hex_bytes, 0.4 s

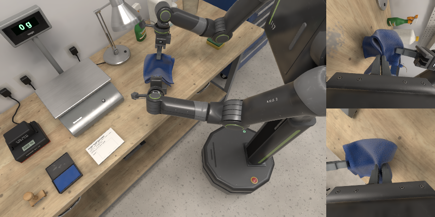R -74 685 713, -19 96 -19, -2 19 98, 7. L -83 709 588, -3 41 91, 10 -91 41, 2. Camera 1743, -7 85 51, 100 8 0

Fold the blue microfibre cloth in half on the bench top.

7FB7F27F26FE7F87F1F677F67F38117F2807808FFA
